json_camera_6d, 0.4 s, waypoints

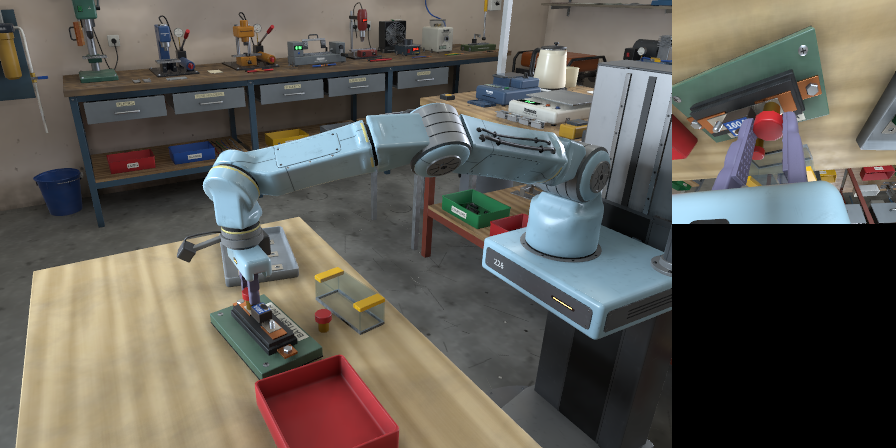R -152 110 906, 3 91 40, -46 -35 82, 28. Base. Camera 1399, -2 -91 -42
{"arm": {"position": [-0.152, 0.110, 0.906], "rotation": [-0.887, 0.211, -0.411, -0.461, -0.347, 0.817], "gripper": 0.028}, "base": [0.000, 0.000, 0.000]}

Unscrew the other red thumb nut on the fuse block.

{"arm": {"position": [-0.156, 0.110, 0.902], "rotation": [-0.628, 0.330, -0.705, -0.778, -0.237, 0.582], "gripper": 0.000}, "base": [0.000, 0.000, 0.000]}
